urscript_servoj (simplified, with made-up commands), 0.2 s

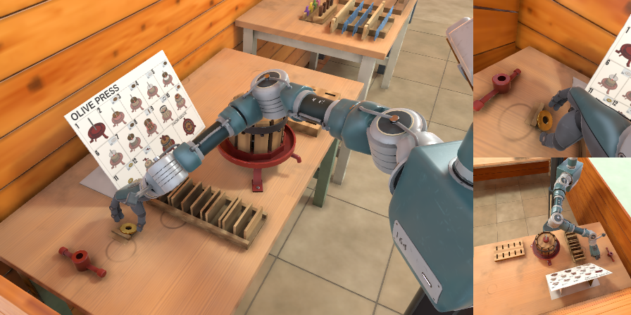R joints 66 65 -87 90 39 -52 93, 609 -385 35, 17 15 -97, 74 -67 3, 54, tips 15 13 125, 23 81 125, 6 82 126, -9 40 66, -21 39 59. Torso joints 628. Base. Camera 477 304 838, -17 -73 -67, -98 22 1
servoj([1.1584, 1.1419, -1.5196, 1.5727, 0.6784, -0.9074, 1.6168])
rq_move(112)
set_thumb([0.015, 0.013, 0.125])
set_index([0.023, 0.081, 0.125])
set_middle([0.006, 0.082, 0.126])
set_ring([-0.009, 0.040, 0.066])
set_little([-0.021, 0.039, 0.059])
set_torso([0.628])
set_base([0.000, 0.000, 0.0000])

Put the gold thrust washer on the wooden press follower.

servoj([1.1359, 1.1261, -1.5222, 1.5479, 0.6623, -0.8801, 1.6228])
set_thumb([0.015, 0.012, 0.125])
set_little([-0.021, 0.039, 0.060])
set_base([0.000, 0.000, 0.0001])
